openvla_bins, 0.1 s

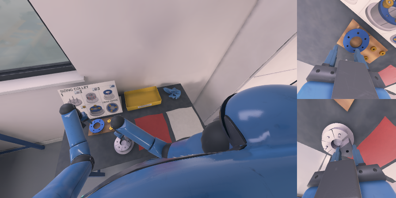R -165 254 755, 0 58 81, 54 -68 49, 37. L -463 191 798, 0 58 82, 80 -48 34, 54. Base. Camera 876, 0 -58 -81

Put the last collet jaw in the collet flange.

128 129 129 128 128 128 73 128 128 128 128 128 128 146 128 128 128
